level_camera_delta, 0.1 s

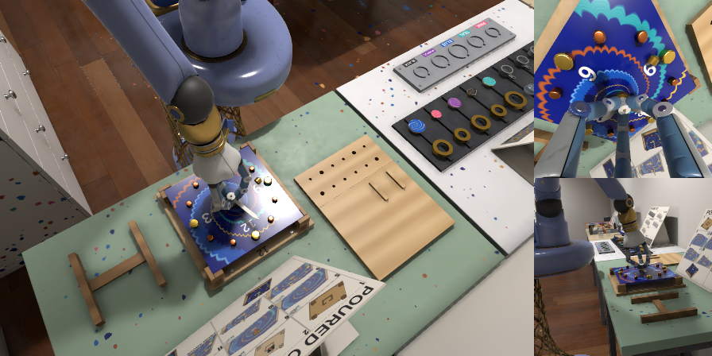R -70 645 334, 18 97 -16, 73 -24 -64, 10, tips 0 -12 145, 11 7 146, -12 7 146. Base. Camera 715, 1 86 50, 100 -1 0

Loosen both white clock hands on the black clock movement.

R500500499498500498520t500526483i465481468m536480467 B500500500
